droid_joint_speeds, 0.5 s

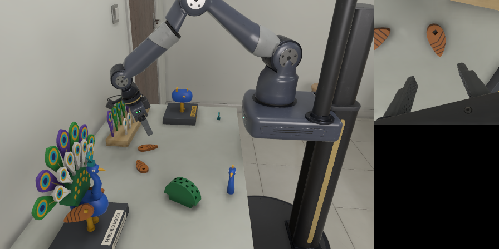R joints -15 64 65 -8 70 -5, 533 96 869, -29 -20 -94, 42 -91 7, 66. Torso joints 576. Base. Camera 297 1065 1392, 8 -88 -46, -100 -9 0

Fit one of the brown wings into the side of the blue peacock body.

[-0.32, 0.72, -1.19, 0.11, 0.77, -0.04, 0.40, 0.000, 0.000, 0.000, 0.000]
